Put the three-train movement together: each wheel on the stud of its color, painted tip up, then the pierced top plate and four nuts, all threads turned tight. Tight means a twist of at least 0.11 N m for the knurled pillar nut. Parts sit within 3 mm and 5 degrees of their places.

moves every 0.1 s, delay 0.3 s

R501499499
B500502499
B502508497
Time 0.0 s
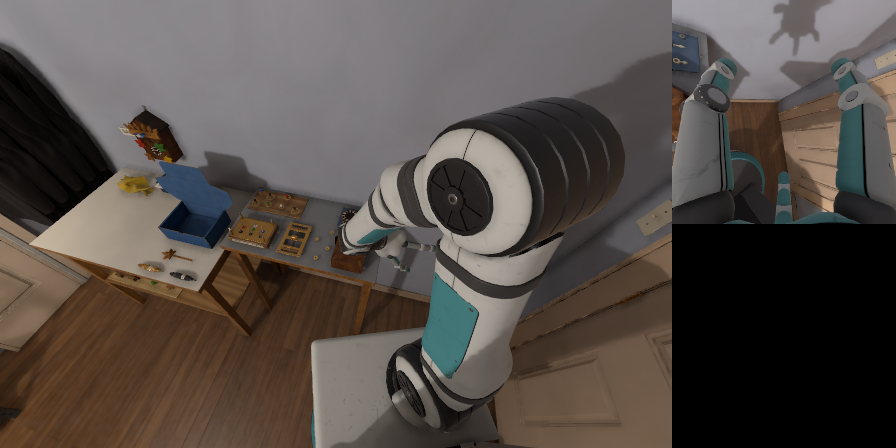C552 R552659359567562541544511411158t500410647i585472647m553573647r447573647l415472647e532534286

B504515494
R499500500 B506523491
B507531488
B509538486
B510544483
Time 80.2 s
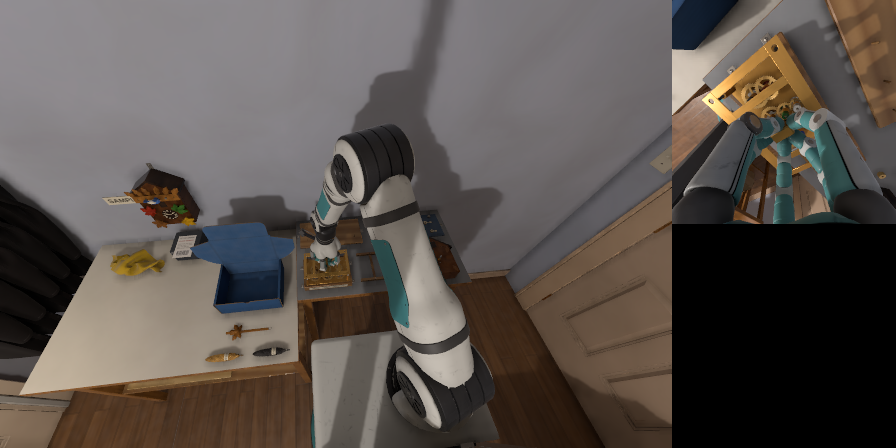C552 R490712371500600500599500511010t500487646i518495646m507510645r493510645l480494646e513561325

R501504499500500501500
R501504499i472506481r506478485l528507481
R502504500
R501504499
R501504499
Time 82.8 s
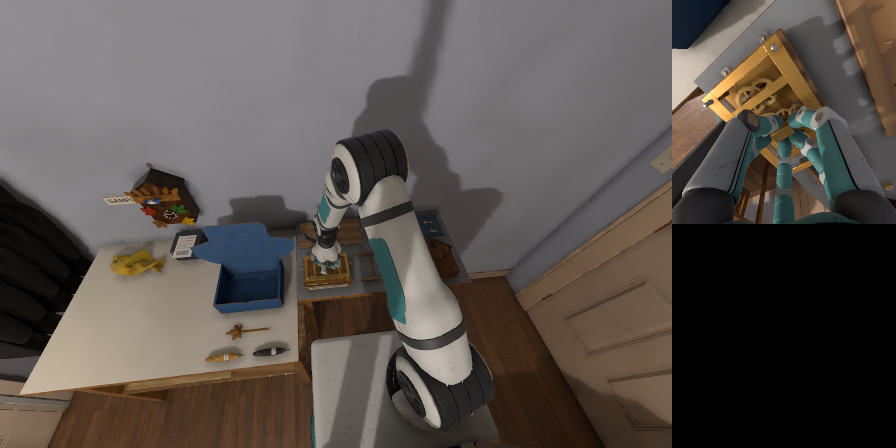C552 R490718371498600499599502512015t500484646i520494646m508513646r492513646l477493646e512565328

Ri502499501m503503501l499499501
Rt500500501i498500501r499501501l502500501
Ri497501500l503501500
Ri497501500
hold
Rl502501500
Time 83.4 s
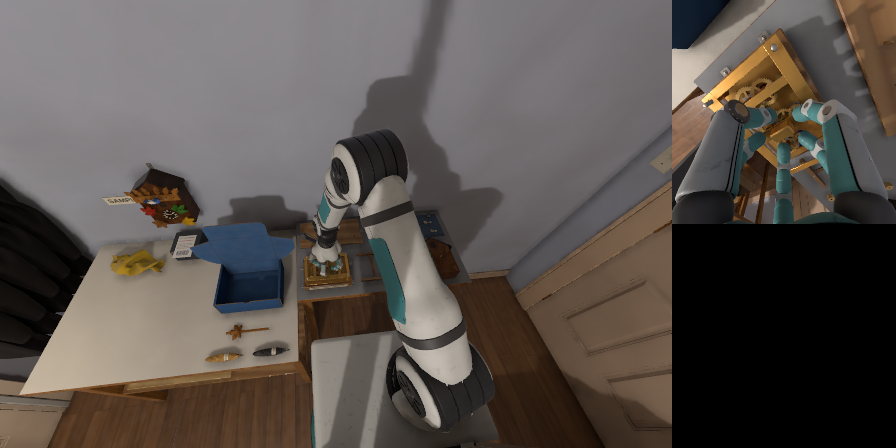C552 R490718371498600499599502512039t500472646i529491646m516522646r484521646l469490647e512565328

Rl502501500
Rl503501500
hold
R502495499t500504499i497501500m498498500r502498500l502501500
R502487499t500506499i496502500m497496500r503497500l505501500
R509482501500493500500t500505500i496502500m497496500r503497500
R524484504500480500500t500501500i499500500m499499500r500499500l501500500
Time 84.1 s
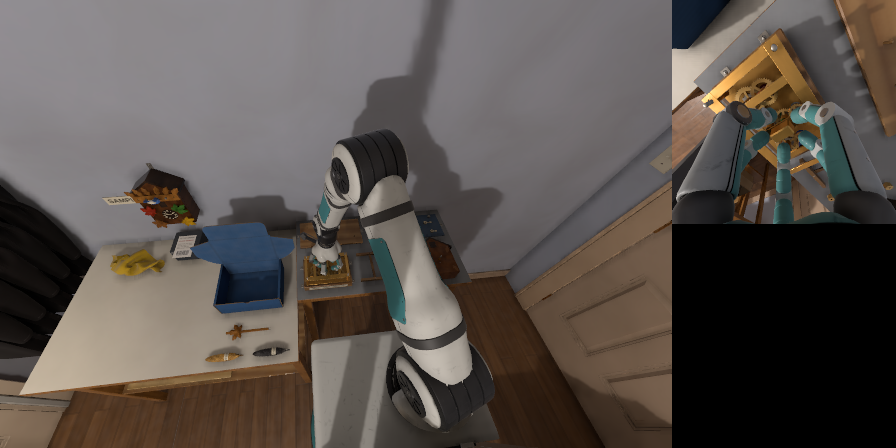C552 R490718371498600499599502512039t500473647i526492646m516522647r484522646l474492647e512565328

R537491508500469500500t500505498i492502497m495494497r504494497l507502497
R544498510501463500500t500501500i499500500m499499500r500499500l501500500
R547503510501460500500t500501499i498501499m498498499r501498499l502501499
R548506510501458500500t500505498i494502497m496494497r504495497l507502497
R548508510501458499500t500499501i501500501m501501501r500501501l500500501
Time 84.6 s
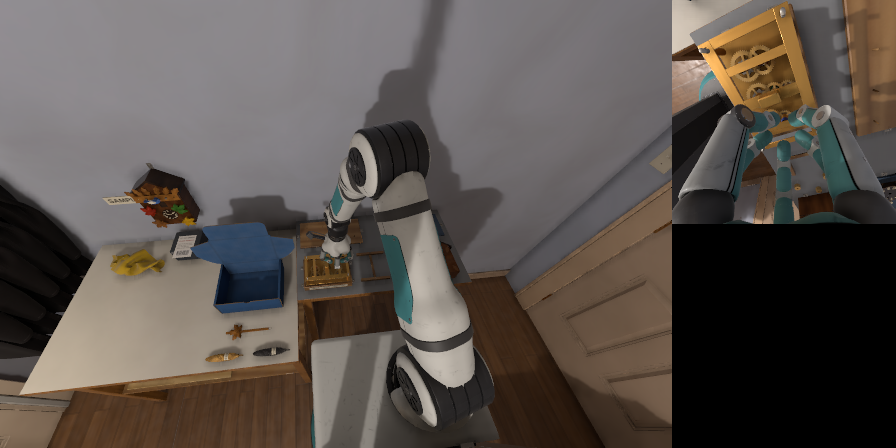C552 R501711374498600499590502544026t500480646i520494645m512517646r487517645l480493646e519560326

R547510510501459499500
R547511510501459499500
R548512510501458500500r499501501
R548512510500458500500
R547514510500459499500l499500500
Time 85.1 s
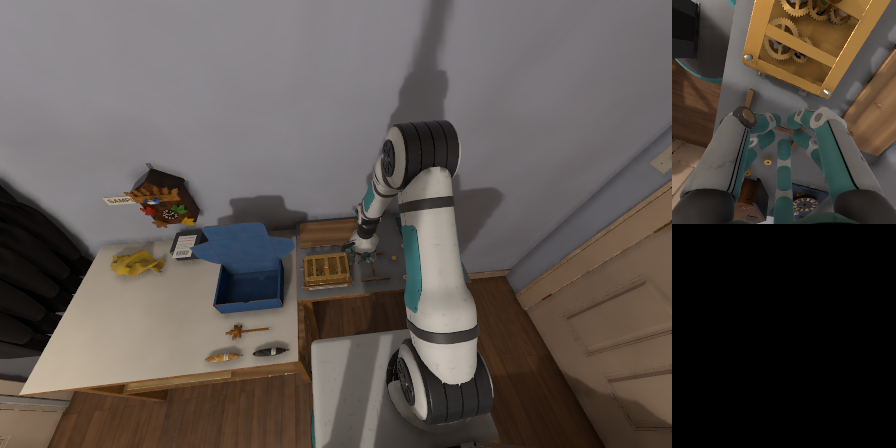C552 R527716380499600500535501594025t500480646i519494646m512516646r488517646l481494646e532562332

R545515510501460499500
R541515509501463499500
R535514507501470499500
R525512505501478499500
R515509503500486500500
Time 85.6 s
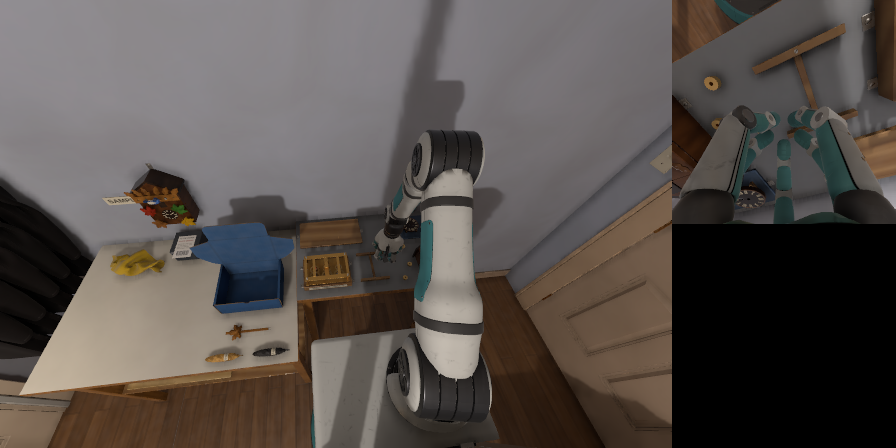C552 R551724385499600500461500592027t500479647i520494646m512517647r487517646l480493647e546570338

R507506501500493500500
R503503500
hold
hold
hold
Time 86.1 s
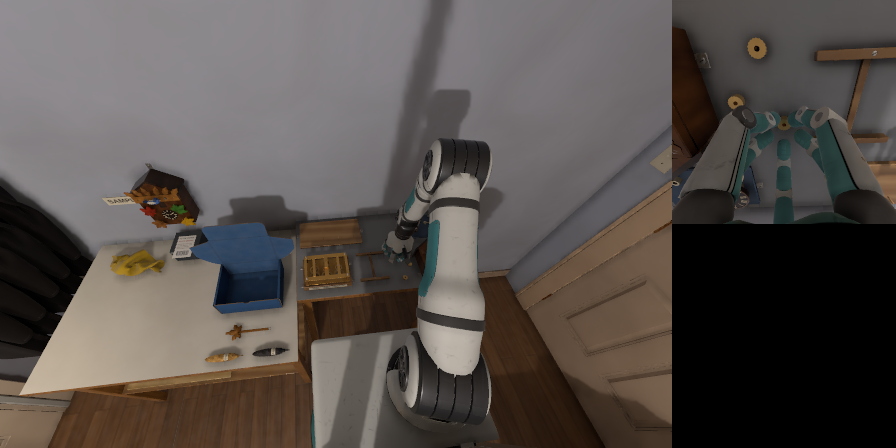C552 R561729388499600500436500576027t500479647i520494646m512517647r487517646l480493647e554576341

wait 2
R500506500
R500512501500499500500
R500510501
R500504501
hold
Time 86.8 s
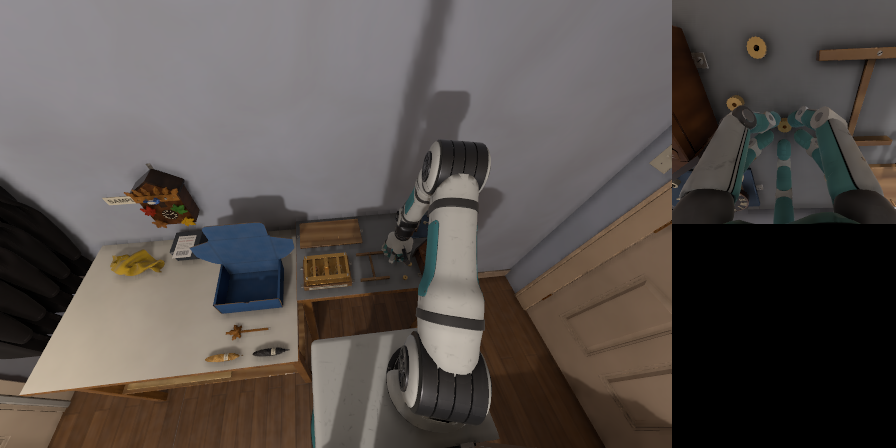C552 R561732388500600500436500576027t500479647i520494646m512517647r487517646l480493647e554577341

hold
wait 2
R500500499
R500502499
R500503499
R500504499
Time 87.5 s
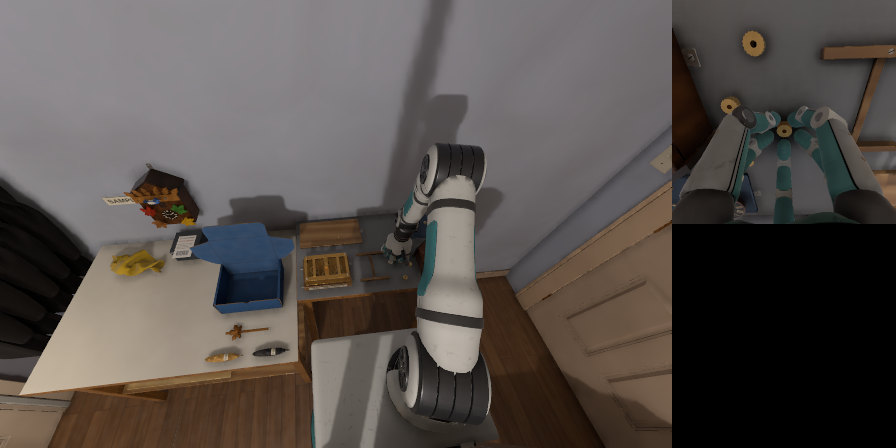C552 R561734388500600500435500576027t500479647i520494646m512517647r487517646l480493647e554580343

R500504499
R500499499
Rt500499500
hold
hold
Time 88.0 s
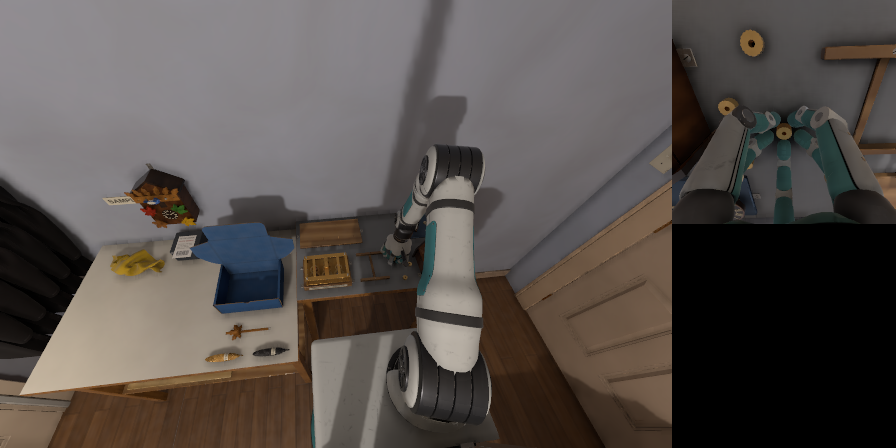C552 R561735389500600500435500576027t500479647i520494646m512517647r487517646l480493646e554581344

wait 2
Rt500502500i498500500m499498500r501499500l502501500
R500498499t500505500i496501500m497496500r503496500l504501500
Ri495501500
Rt500505500i495502500m497496500r503496500l505501500
R501499499t500505500i495502500m497496500r503496500l505502500
Rt500505500i495502500m497496500r503496500l505502500
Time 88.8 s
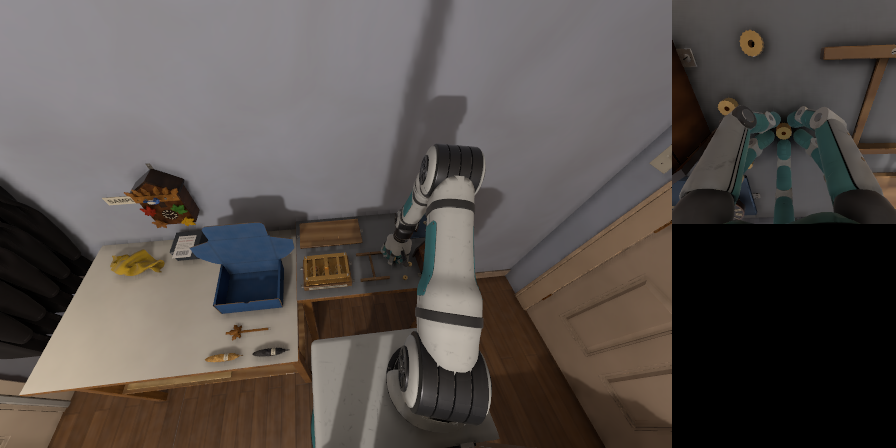C552 R560735388500600500435500576024t500480647i519494647m512516647r488516647l481494647e554581343

Rt500500499i495502500r500499500l505502500
Rt500503498i496501497m497496497r503496497l504501497
R500499499t500506496i492503494m494492494r506492494l508502494
R500496499t500510495i488504492m492489492r508488492l513504492
R498489498500497500500r507489493l512504493
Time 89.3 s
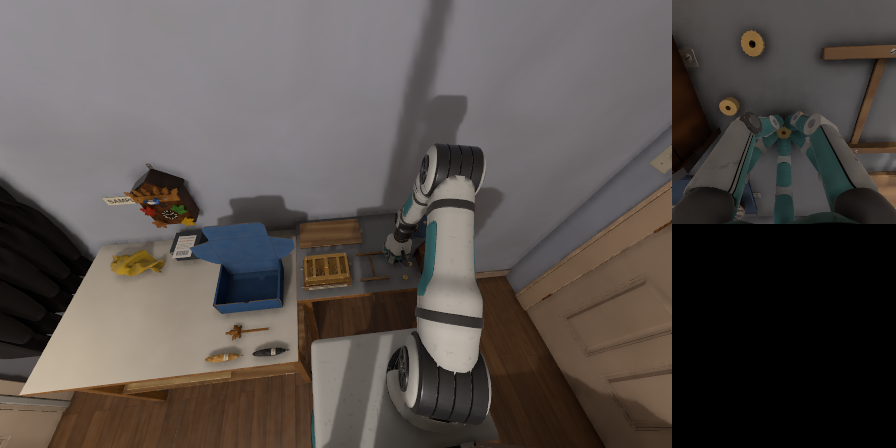C552 R561734388500600500435500576016t500484647i514496648m509512648r491513648l486495648e554580343

R494483496500492500500
R485479491501478500500m494490493
R475477485500464500500l512504493
R470478482500456499500
R468480482500454500500
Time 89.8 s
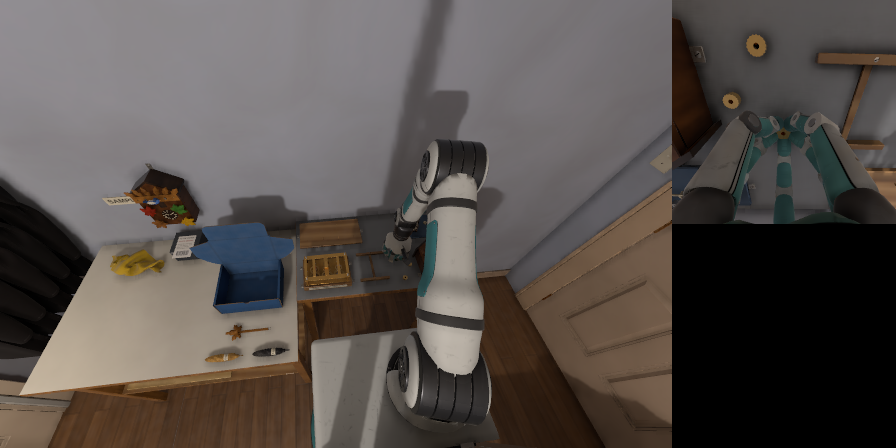C552 R559729387500600500428500570013t500486646i512496646m508511647r492512646l486495646e553577341

R468481482500453500500
R469482482500453500500
R469483482499453500500
R469484482499453500500
R469485482500453500500
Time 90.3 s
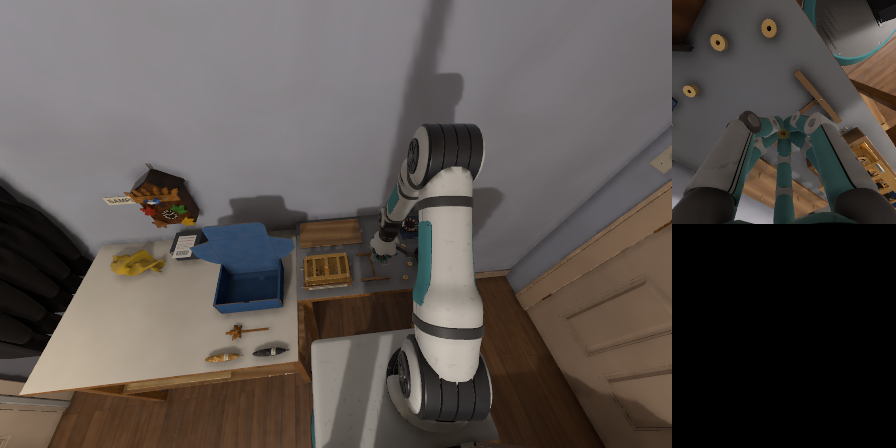C552 R542718378501600501400501494013t500486646i512495646m508511646r492512646l486495646e543565334

R469486482500453501500
R469487482499453501500
R470488482499453500500i490505494m494490494r506488493l513504493
R472490483500457500500
R476492485500463501500
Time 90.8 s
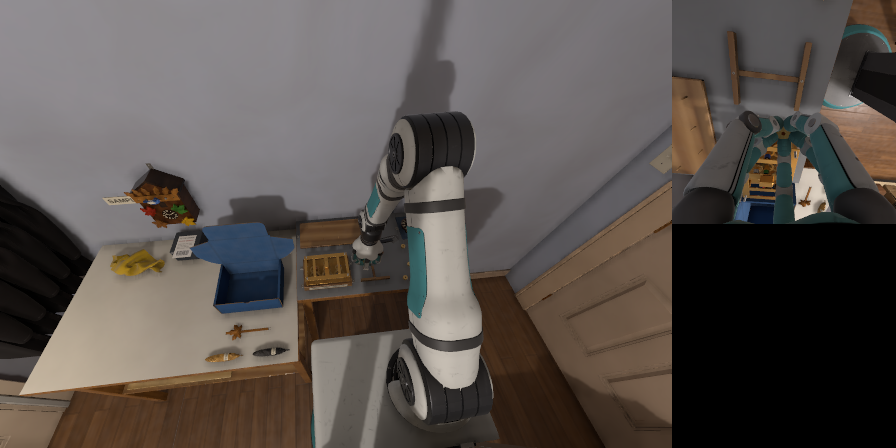C552 R525711369500600500441501419013t500486646i512495646m508511646r492512646l486495646e533556326

R482496489500471501500
R487499492500479500500
R493501495500488500500
R498502497
R501501499500499501500
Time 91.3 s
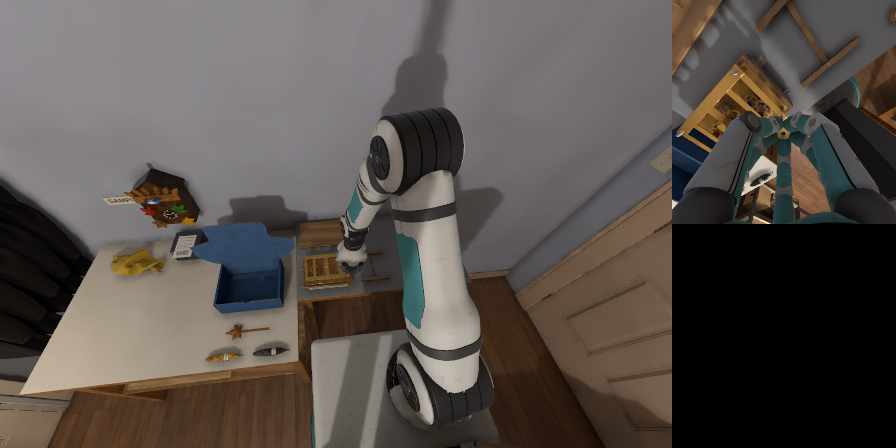C552 R512707362500600500506500400013t500486646i513496646m508511646r491512646l486495647e525552320

hold
hold
hold
hold
R501500499
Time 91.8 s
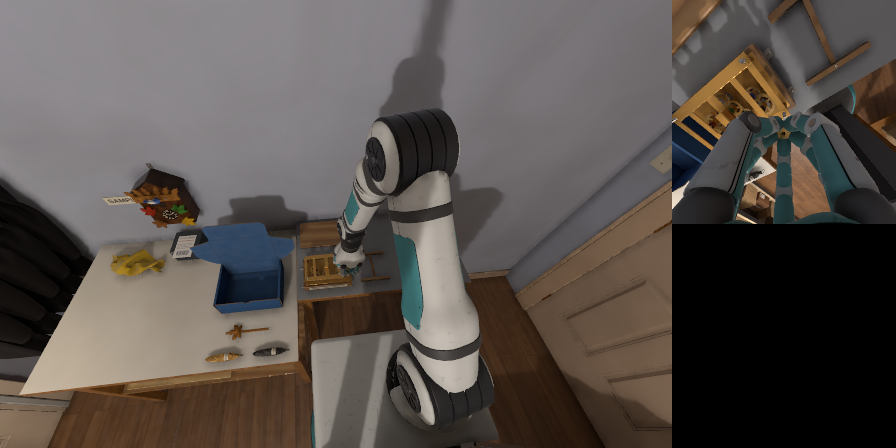C552 R510708361500600500513500401013t500486646i513496646m508511646r491512646l486495647e524553320

R502501499
R502502499
R502503499
R501504499
R501505500
R501505500
R501504499
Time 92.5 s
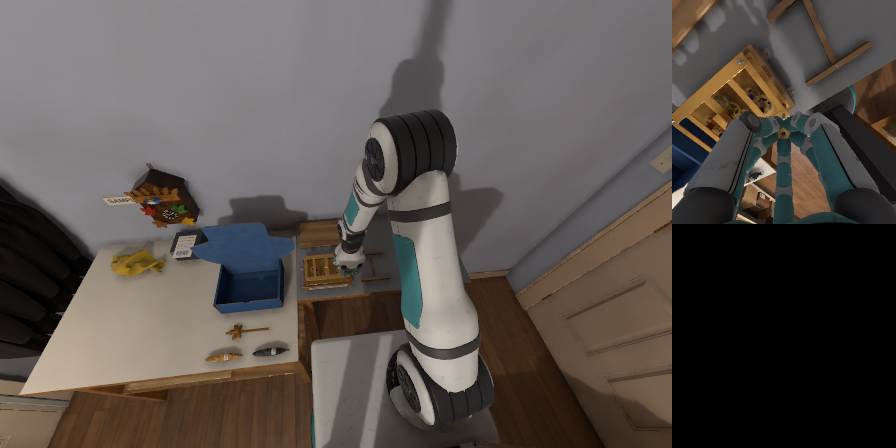C552 R511709361500600500513500401013t500486646i513496646m508511646r491512646l486495647e524553321

R501504499
R501504499
R502505499m495490494r505488493l513504492
R501505499
R501504499
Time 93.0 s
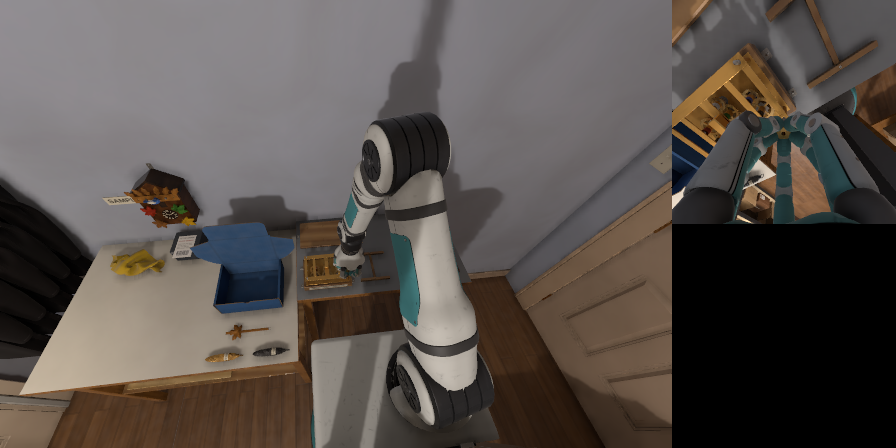C552 R511712361500600500513500401013t500486646i513496646m508511646r491512646l486495647e523555323

R501504499
R501505499
R501505499
R501504499
R501504499
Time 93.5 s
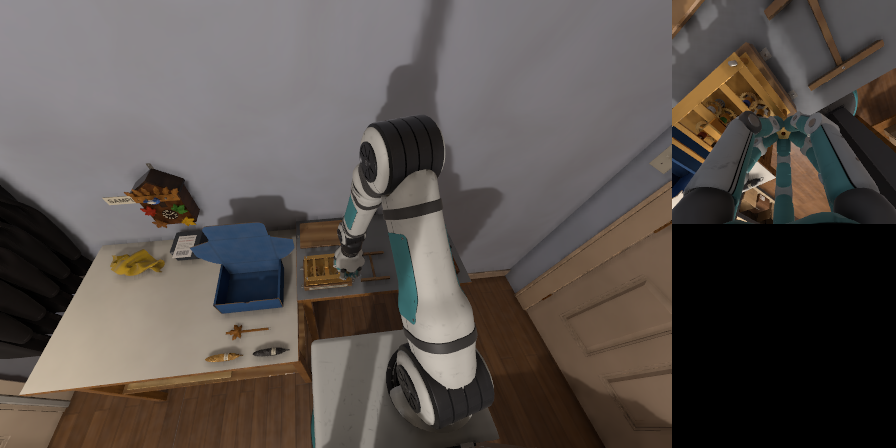C552 R511715361500600500513500401013t500486646i513496646m508511646r491512646l486495646e522557325

R501503499
R501499499
hold
hold
hold
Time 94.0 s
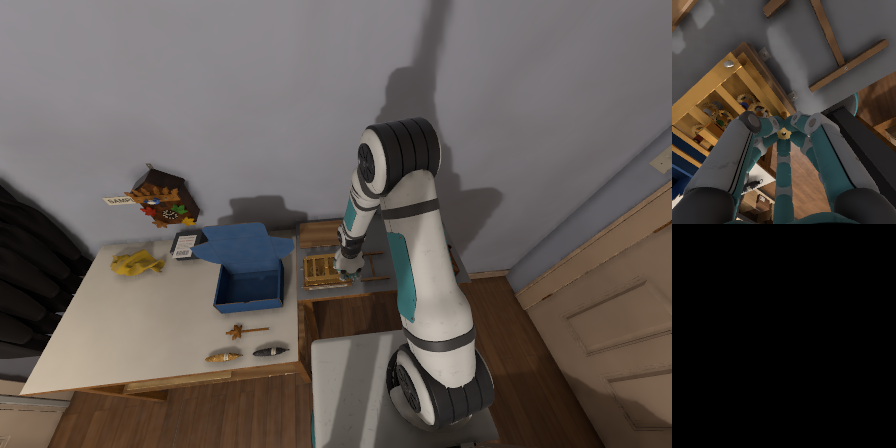C552 R511717361500600501513501401013t500486646i513496646m508511646r491511646l487495646e522559327

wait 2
R501499499500511500500
R501499499500524500500
R501500499500538500500
R501500499500548500500
R501499499500552500500
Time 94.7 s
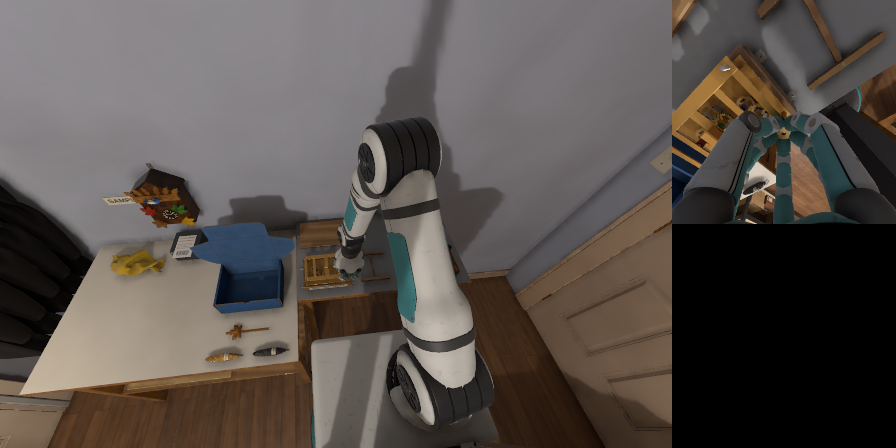C552 R511717361500600500502500400013t500486646i513495646m508511646r491512646l487495646e522559326

R501499499500553501500
R501499499500553501500
R501499499500554500500
R501499499500554500500
R501499499500553500500
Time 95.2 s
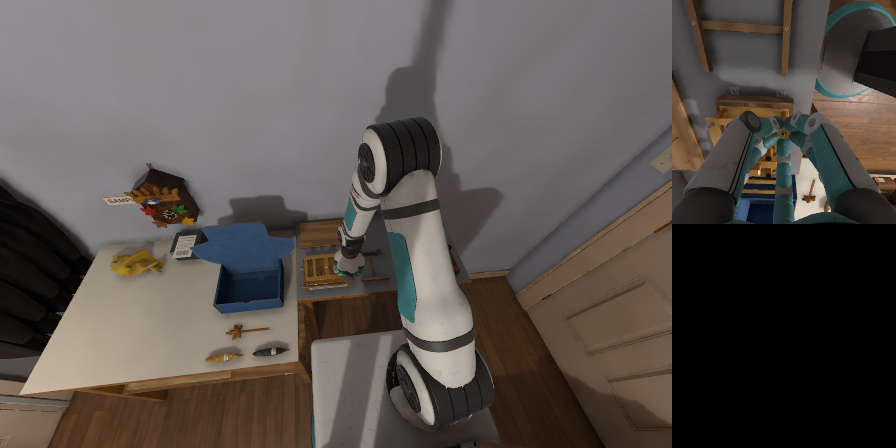C552 R511717361500600500423500436013t500486646i513495646m509511646r491512646l486495646e522559326

R501499499500553500500m494491494r506489493
R501499499500554500500
R501499499500554500500
R501499499500553500500
R501499499500553500500
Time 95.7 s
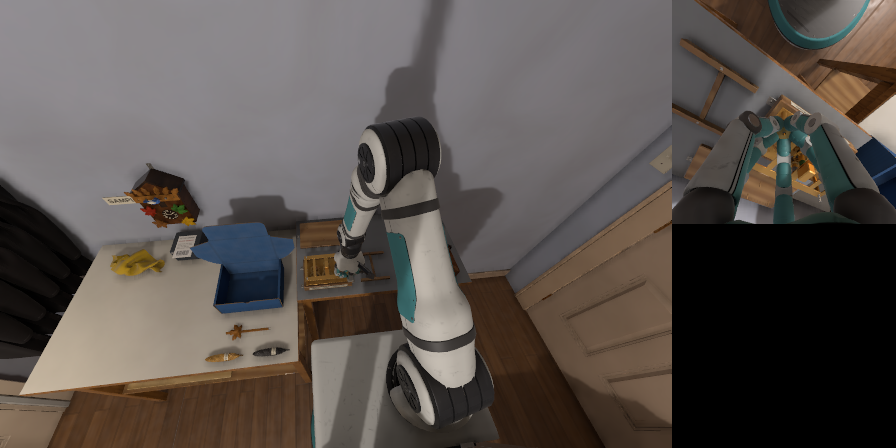C552 R511717361500600500405500530013t500486646i513495646m509511646r491512646l486496646e522559326

R501499499500554501500
R501499499500554501500
R502499499500554500500
R501499499500553500500
R501499499500553500500
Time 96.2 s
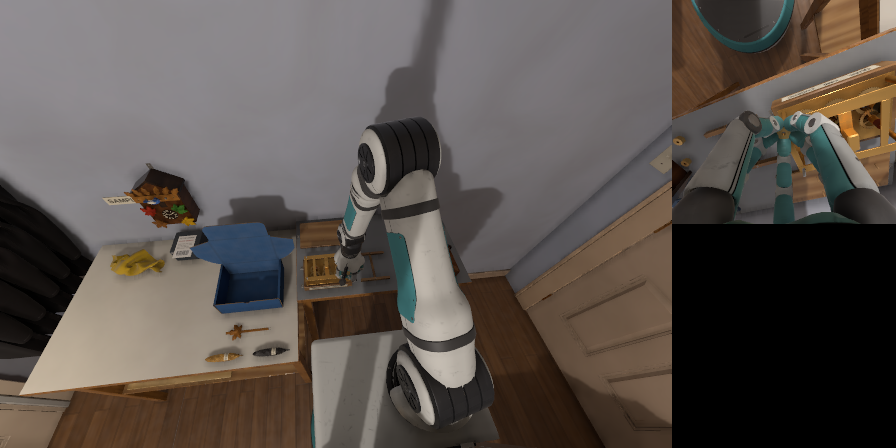C552 R510717361500600500474500596013t500486646i513495646m508511646r491512646l486496646e522559326

R501499499500554500500t499508496m493491494l513502493
R501499499500554500500
R501499499500554500500
R501499499500553500500
R501499498501553500500
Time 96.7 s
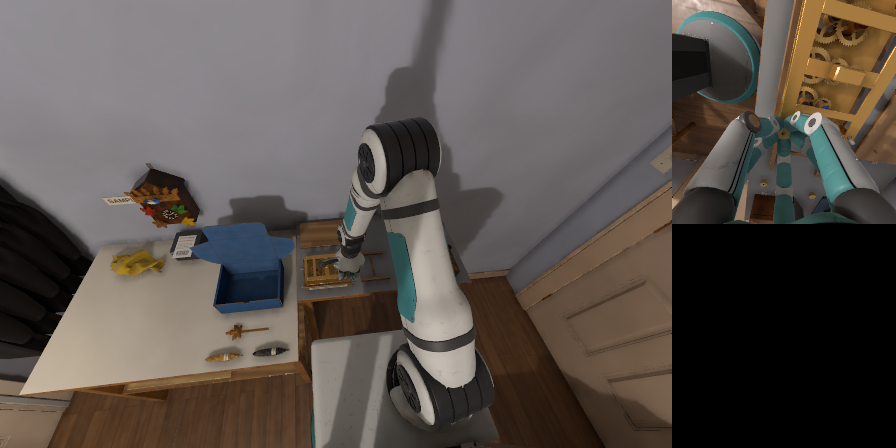C552 R510717361500600500567500575013t500486646i513495646m508511646r491512646l486496646e522559326

R501499498501554500500
R501499499500554500500
R501499499500553500500
R501499499500553500500
R501499499500550500500
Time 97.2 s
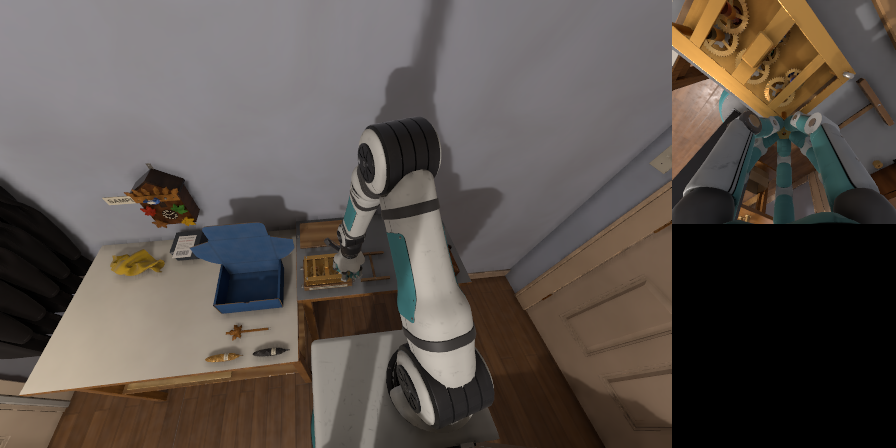C552 R510717361500600500599500485013t500486646i513496646m508511647r491512646l487495646e522559326

R501499499500532500500
hold
R501499499500502500500
hold
hold
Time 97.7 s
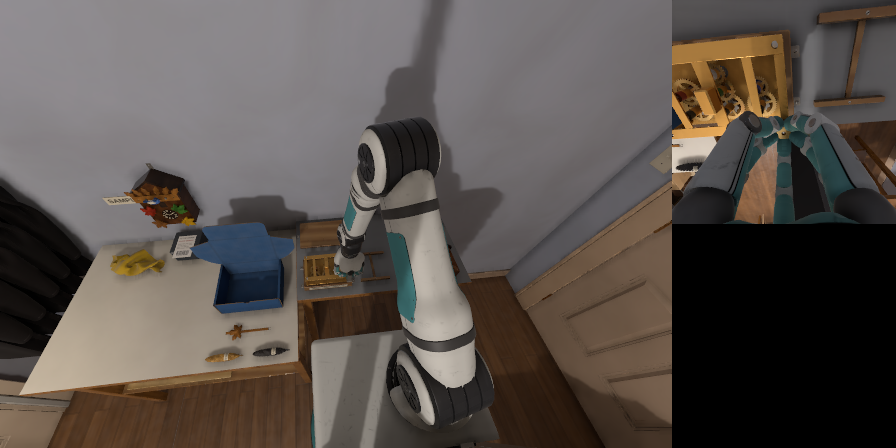C552 R511717361500600500560500420013t500486646i513496646m508511647r491512646l487495646e522559326

R501499498500499500500t499506497i492505495m495493496r504491495l509502495
R501499498500497500500t500502499i497502499m498497499r501497499l503501499
R501499499500493501500t500499500i501500500m500501500r500501500l499500500
R501499499500487501500
R501499499500472500500m501501499r499501499
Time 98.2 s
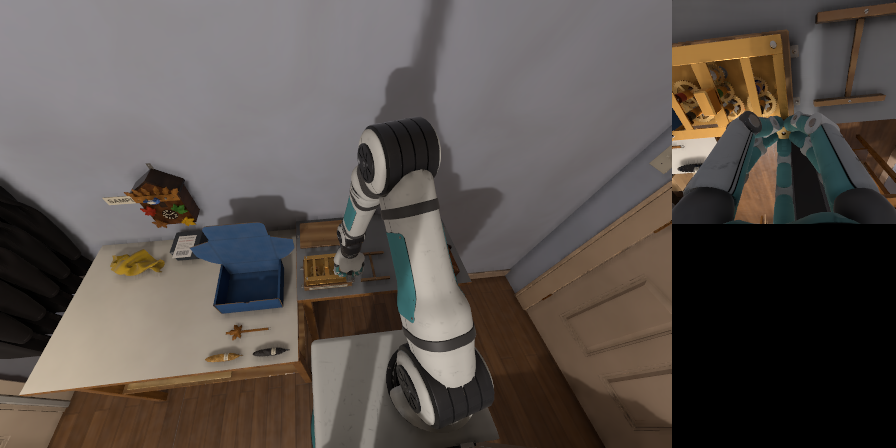C552 R511717361501600500560500420013t500486647i513496646m508511647r491512646l487495646e522559326

R500499499500457500500t500499499i501499499l499500499
R500499499500450500500t500497500i502498500m502502500r498503500l497499500
R501499499500448500500t500497500i503498500m502502500
R501499499500448500500i502499500r499501501
R501499499500448500500r499501500l499500500
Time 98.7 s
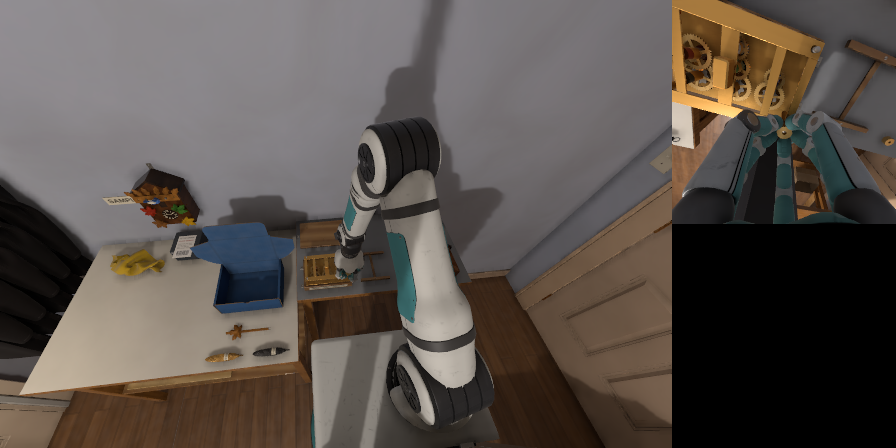C552 R510717361500600500591500459017t500484646i516495647m510514647r490513646l485495646e522559326

R501500499500448501500i501500500
R502500499500449501500l499500500
R502499500500449500500
R501499500500448500500
R501499499500448500500
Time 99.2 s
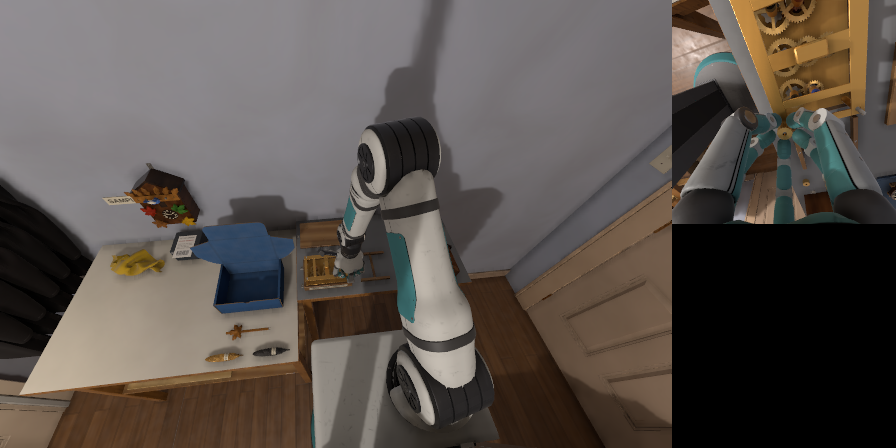C552 R510717361500600500586500552023t500481647i518494647m511516647r489516646l482494646e522559326

R501499499500448500500
R501499499500448500500
R501499499500449500500
R501499499500449500500
R501499499500448500500
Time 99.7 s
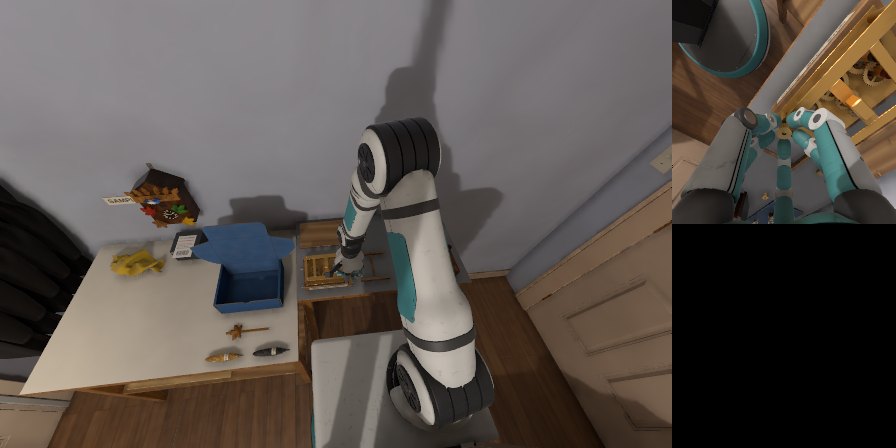C552 R510717361500600500506500600023t500481647i518494647m511516647r489516646l482494646e522559326

R501499499500448500500
R501499499500448500500
R501499499500448500500
R501499499500449500500
R501499500500449500500
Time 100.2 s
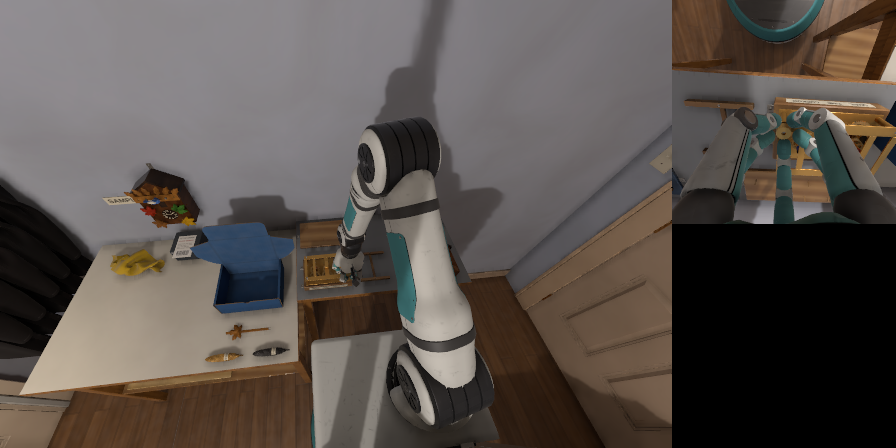C552 R510717361500600500422500562023t500481647i518494647m511516647r489516646l482494646e522559326

R501499500500448500500
R501500499500448500500
R501500499500448500500
R501499499500448500500
R501499499500449500500
